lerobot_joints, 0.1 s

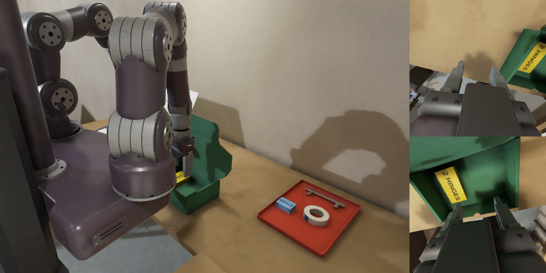R joints -31 12 54 91 1 22 42, 343 -17 914, 0 1 -100, -21 -98 -1, 67. L joints 6 2 66 89 1 23 -6, 365 220 917, 1 0 -100, 0 -100 0, 56. Torso joints 765. Base. Camera -229 -571 1396, 71 56 -41, 63 -78 2
{"right_j1.pos": -30.9, "right_j2.pos": 12.1, "right_j3.pos": 54.2, "right_j4.pos": 91.4, "right_j5.pos": 1.5, "right_j6.pos": 21.6, "right_j7.pos": 41.8, "right_grip.pos": 72, "left_j1.pos": 5.9, "left_j2.pos": 1.9, "left_j3.pos": 65.5, "left_j4.pos": 89.2, "left_j5.pos": 0.5, "left_j6.pos": 22.8, "left_j7.pos": -6.4, "left_grip.pos": 60, "t1.pos": 765.1, "forward.pos": 0.0, "left.pos": 0.0, "turn_left.pos": 0.0}

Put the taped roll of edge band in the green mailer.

{"right_j1.pos": -22.5, "right_j2.pos": 5.5, "right_j3.pos": 56.8, "right_j4.pos": 99.5, "right_j5.pos": 0.3, "right_j6.pos": 17.9, "right_j7.pos": 39.5, "right_grip.pos": 76, "left_j1.pos": 5.8, "left_j2.pos": 1.9, "left_j3.pos": 65.6, "left_j4.pos": 89.3, "left_j5.pos": 0.4, "left_j6.pos": 22.8, "left_j7.pos": -6.2, "left_grip.pos": 60, "t1.pos": 765.1, "forward.pos": -0.1, "left.pos": 0.2, "turn_left.pos": 0.0}
